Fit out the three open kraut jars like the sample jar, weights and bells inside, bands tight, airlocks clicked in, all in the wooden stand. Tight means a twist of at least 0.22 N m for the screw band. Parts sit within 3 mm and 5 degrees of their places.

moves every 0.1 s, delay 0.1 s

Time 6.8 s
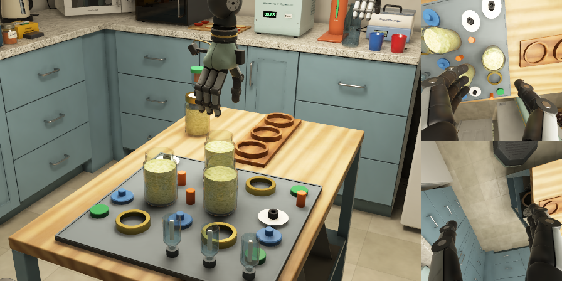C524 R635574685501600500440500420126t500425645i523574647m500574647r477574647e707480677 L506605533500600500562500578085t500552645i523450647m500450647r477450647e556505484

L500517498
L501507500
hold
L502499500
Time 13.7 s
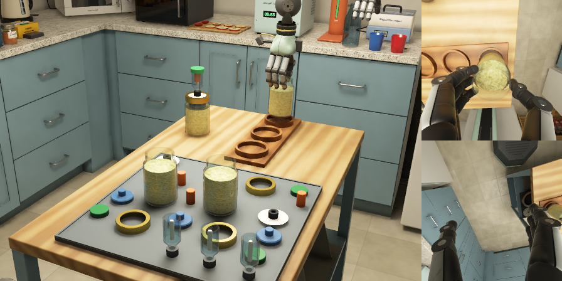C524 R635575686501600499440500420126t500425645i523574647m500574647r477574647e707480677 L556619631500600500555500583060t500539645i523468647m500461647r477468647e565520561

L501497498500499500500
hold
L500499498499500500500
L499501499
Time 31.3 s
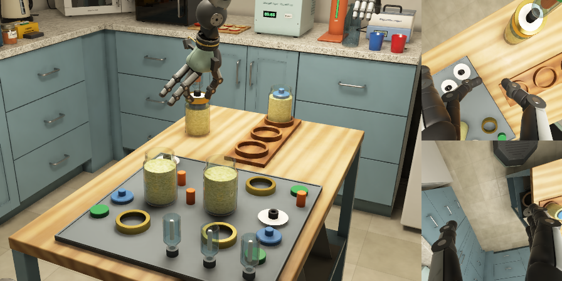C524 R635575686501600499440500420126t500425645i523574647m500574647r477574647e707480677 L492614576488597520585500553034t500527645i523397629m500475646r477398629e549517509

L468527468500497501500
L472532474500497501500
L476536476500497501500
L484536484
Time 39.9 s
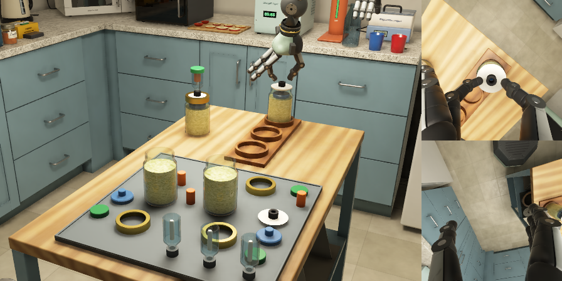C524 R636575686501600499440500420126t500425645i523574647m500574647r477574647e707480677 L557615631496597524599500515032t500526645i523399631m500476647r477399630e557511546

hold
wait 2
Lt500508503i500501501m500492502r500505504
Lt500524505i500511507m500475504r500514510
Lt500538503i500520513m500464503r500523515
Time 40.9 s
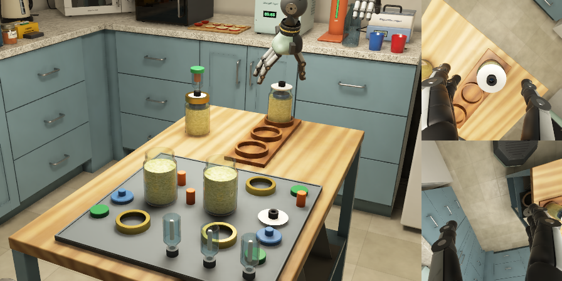C524 R635575686501600499440500420126t500425645i523574647m500574647r477574647e707480677 L556615631496597524599500515120t500569647i523423645m500431648r477424645e557511546

hold
L500498497500499500500t500501498i500503500m500501499r500503500
L498493495500497500500t500495499i500506500m500505499r500506500
L494488492499495500500t500491500i500508500m500508500r500509500
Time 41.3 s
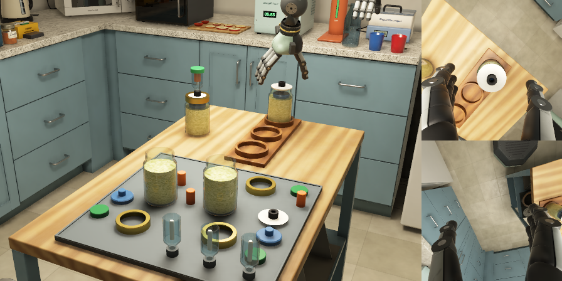C524 R635575686501600499440500420126t500425645i523574647m500574647r477574647e707480677 L556615630496597524599500516126t500574645i523428647m500428647r477428647e557511545

L487486484499491500500t500490500i500509500m500509500r500510500
L480485475499486500500t500490500i500510500m500510500r500510500e495491482
L472484465499482499500t500492500i500511500m500511500r500510500e493491475
L468486458498480499500t500494500i500510500m500510500r500509500e493492471
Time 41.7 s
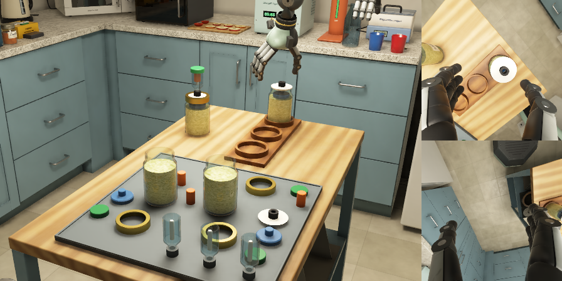C524 R636575686501600499440500420126t500425645i523574647m500574647r477574647e707480677 L549609623493597522595500532104t500562645i523440647m500440647r477440647e556507540

L465487454498478499500t500494500i500504500m500504500r500504500
L466490452498477499500i500499500m500499500r500499500
L468491452498477499500t500501500i500502500m500501500r500502500
L470492451498478498500t500503500i500501500m500501500r500501500
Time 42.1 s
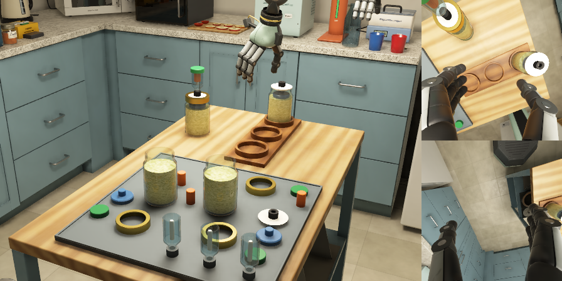C524 R635575686501600499440500420126t500425645i523574647m500574647r477574647e707480677 L534604603488598516579500562093t500556646i523445647m500445647r477445647e553504525

L472493451499478498500t500499500i500502500m500502500r500503500
L473494449499478499500t500499499i500499500m500499500r500499500
L474495447498478499500t500495500i500502500m500501500r500502500e500501470
L476495447498478498500t500498500i500501500r500501500e502499472
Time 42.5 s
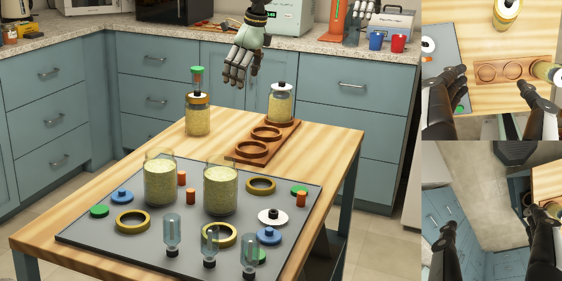C524 R635574686501600499440500420126t500425645i523574647m500574647r477574647e707480677 L521601581486599510554500584092t500557645i523447647m500446647r477447647e551505509

L477496445499477498500t500499500i500500499m500499500r500500499
L480497446499478498500t500496500i500502500m500502500r500502500
L482497445499477498500t500499500i500501500m500501500r500501500
L484498444499477498500t500498500
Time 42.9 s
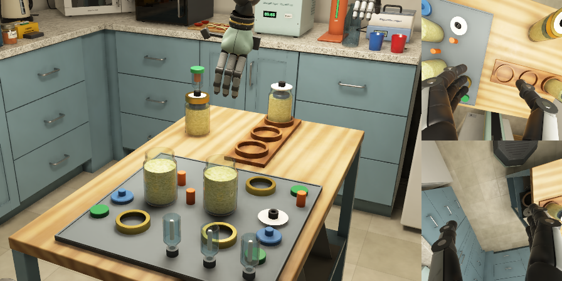C524 R635575686501600499440500420126t500425645i523574647m500574647r477574647e707480677 L512600561487599504527500596090t500555646i523448646m500447647r477448646e553505494

L486498442499477498500t500500499r500499500
L488499443500478498500i500499500
L490501442500478498500e509506473
L492503444500478498500
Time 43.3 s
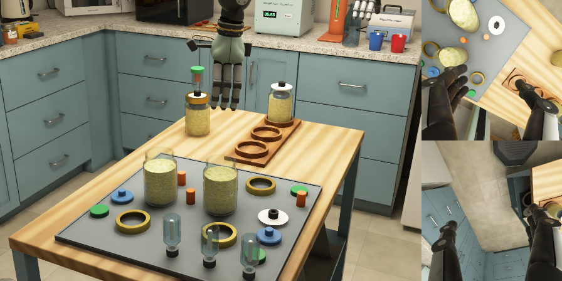C524 R635574685501600500440500420126t500425645i523574647m500574647r477574647e707480677 L505600533490600499489500599088t500553645i523448647m500448647r477448647e556509479

L494507443500478498500
L496511444500478498500
L498515443500477498500
L499519446501478499500
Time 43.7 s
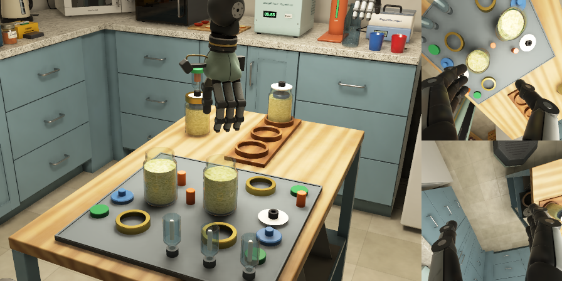C524 R635574685501600500440500420126t500425645i523574647m500574647r477574647e707480677 L502604508494600497457500590088t500553645i523448647m500448647r477448647e561514467

L501524446501477499500
L503528449501478499500
L504532454501478498500
L504536458501478498500
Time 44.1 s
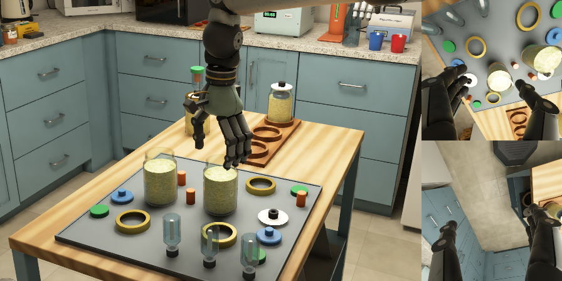C524 R635574685501600500440500420126t500425645i523574647m500574647r477574647e707480677 L502615485497600498429500571088t500553645i523448647m500448647r477448647e567522457

L504542463501478499500
Re497500500 L504543472501479500500e500517500
L504542480501481500500
L503535490501486500500
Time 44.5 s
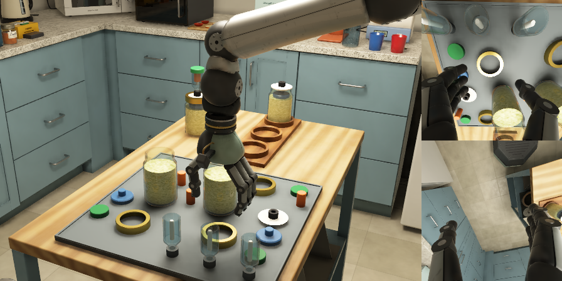C524 R635574685501600500440500420126t500425645i523574647m500574647r477574647e707480677 L503634470500600499410501544088t500553645i523448647m500448647r477448647e568528455

L501524497501491501500
L501515499500495501500
L502507500
L502501500
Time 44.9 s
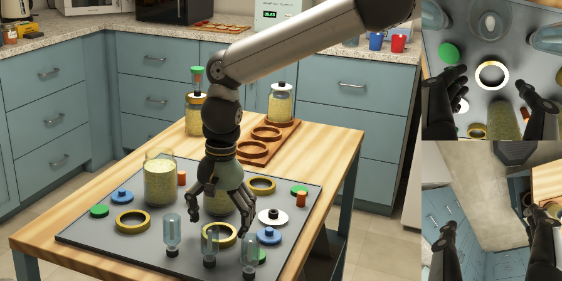C524 R635574685501600500440500420126t500425645i523574647m500574647r477574647e707480677 L504644469500600500405500532088t500553645i523448647m500448647r477448647e566532457

hold
hold
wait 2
L502498502
hold
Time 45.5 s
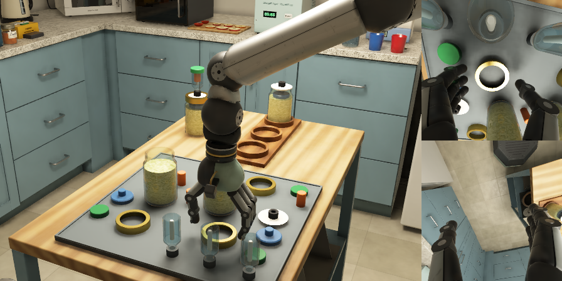C524 R635574685501600500440500420126t500425645i523574647m500574647r477574647e707480677 L504644468500600500405500533088t500553645i523448647m500448647r477448647e566532458

hold
hold
L501501501
L501504501
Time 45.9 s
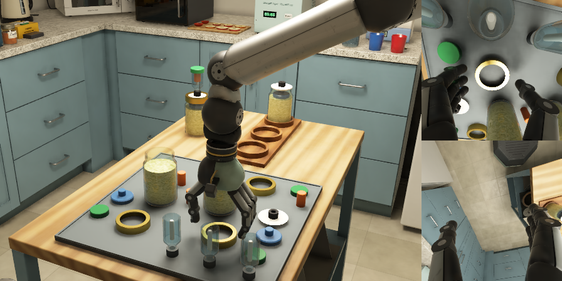C524 R635574685501600500440500420126t500425645i523574647m500574647r477574647e707480677 L504644469500600500405500533088t500553645i523448647m500448647r477448647e566532457

L502507501
L502510500t500498500i500502500r500502500
L501509500t500495500i500505500m500504499r500505500
L501508500
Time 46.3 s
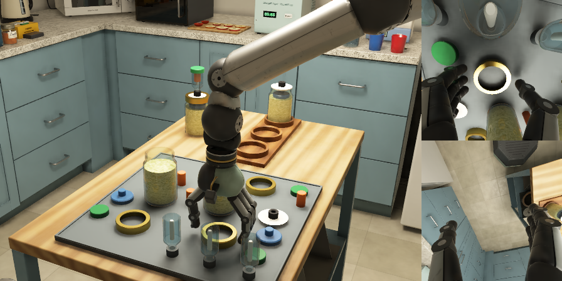C524 R635574685501600500440500420126t500425645i523574647m500574647r477574647e707480677 L504648469500600500405500533087t500553645i523449647m500448647r477449647e565533459

L501504501500500500500i500505500m500505500r500505500
L502502500i500505500m500506500r500505500
Lt500498500i500505500r500505500
L501499500t500497500i500505500m500505500r500505500
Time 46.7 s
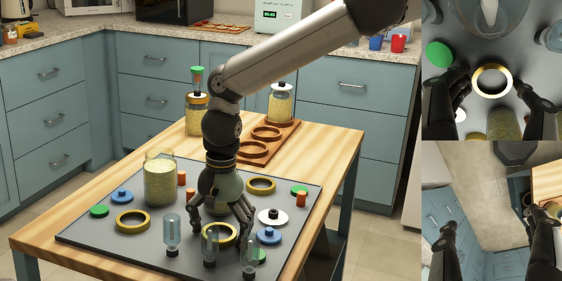C524 R635574685501600500440500420126t500425645i523574647m500574647r477574647e707480677 L504651469501600500405501533077t500549645i523455647m500454646r477455647e564534460

Lt500496500i500505500m500505500r500505500
Lt500496500i500505500m500505500r500505500
Lt500501500i500505500m500501500r500505500
Li500505500r500505500
